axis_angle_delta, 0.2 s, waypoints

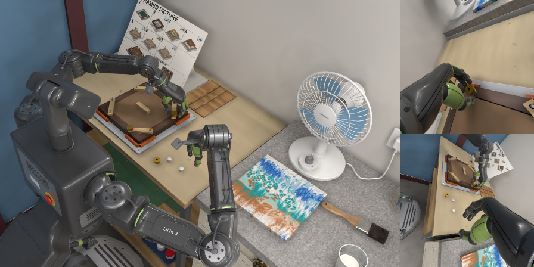R 332 -238 196, 0 0 -100, 49 87 0, 31, tips 15 24 124, 23 70 125, 6 70 125, -10 41 66, -21 39 59. L 533 65 63, -1 1 -100, -65 76 1, 28, tips 15 -25 124, 24 -68 125, 7 -68 125, -10 -40 66, -21 -39 59. Base. Camera -358 -825 1191, 55 46 -70, 70 -71 8

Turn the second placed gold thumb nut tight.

right position: 0.0 0.0 0.0; thumb: 0.0 0.0 0.0; index: 0.1 0.0 0.0; middle: -0.1 0.0 0.0; ring: 0.0 0.0 0.0; little: -0.1 0.0 -0.1
left position: 0.0 -0.1 0.0; rotation: -0.02 0.01 1.00 22.0; gripper: 2.8; thumb: -0.1 0.0 0.0; index: 0.0 0.0 0.0; middle: 0.0 0.0 0.0; ring: 0.0 0.0 0.0; little: 0.0 0.0 0.0
base: 0.0 0.0 0.0
